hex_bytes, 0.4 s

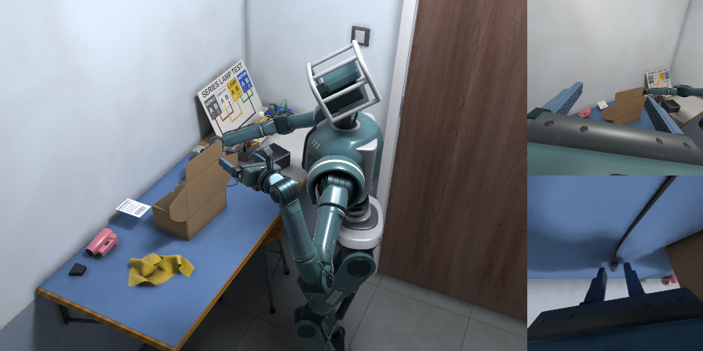R -338 1437 1991, -65 70 -30, 41 -1 -91, 31. L -70 910 1360, -59 7 81, 79 25 55, 110. Base. Camera 1460, 0 58 82, 100 0 0

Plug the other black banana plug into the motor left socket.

7FA7FD86D800800800B8D800800800800800800000800800800
